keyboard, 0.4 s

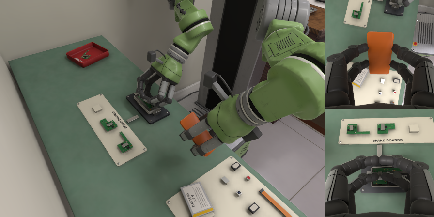R -44 455 511, -55 74 -39, -59 0 81, 0, tips 18 -7 130, 18 6 130, -18 10 132, -18 -10 132. L 85 382 328, -39 84 38, 70 0 71, 40, tips 18 28 147, 18 -28 146, -18 -28 146, -18 28 146. Base. Camera 503, 1 69 73, 100 -1 0

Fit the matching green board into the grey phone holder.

R> d1 f9 e1 L> x15
